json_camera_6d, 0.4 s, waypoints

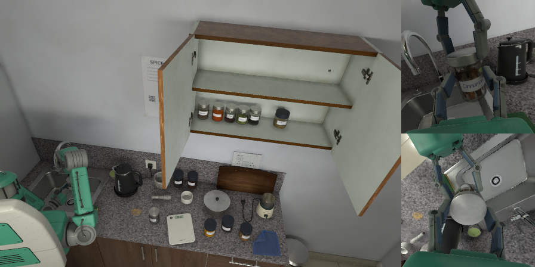R -848 301 1712, -6 80 60, -63 -50 60, 67. L -858 349 1716, 29 -56 77, 95 22 -20, 58. Base. Camera 2448, 6 -80 -60
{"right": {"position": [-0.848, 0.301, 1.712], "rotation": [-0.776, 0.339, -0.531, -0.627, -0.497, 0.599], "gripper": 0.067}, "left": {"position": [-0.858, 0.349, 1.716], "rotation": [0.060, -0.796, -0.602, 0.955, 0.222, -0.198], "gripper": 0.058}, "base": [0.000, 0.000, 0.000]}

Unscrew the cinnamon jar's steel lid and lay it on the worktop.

{"right": {"position": [-0.849, 0.301, 1.711], "rotation": [-0.798, 0.323, -0.509, -0.600, -0.510, 0.616], "gripper": 0.050}, "left": {"position": [-0.857, 0.348, 1.717], "rotation": [0.062, -0.795, -0.603, 0.954, 0.224, -0.198], "gripper": 0.080}, "base": [0.000, 0.001, 0.000]}
